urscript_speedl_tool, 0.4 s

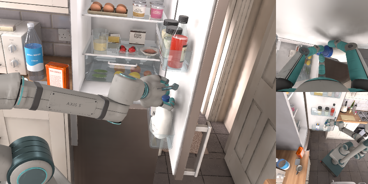R 159 473 856, 59 41 70, -26 91 -31, 26, tips 0 -2 175, 29 16 178, -30 16 178. Camera 723, 5 49 87, 100 -10 0

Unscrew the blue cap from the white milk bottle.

speedl(in_tool([-0.004, 0.000, -0.005, 0.00, 0.52, 0.23]), a=5)
rq_move(149)
set_thumb([0.000, -0.086, 0.007])
set_index([0.036, 0.025, 0.003])
set_middle([-0.033, 0.023, 0.003])
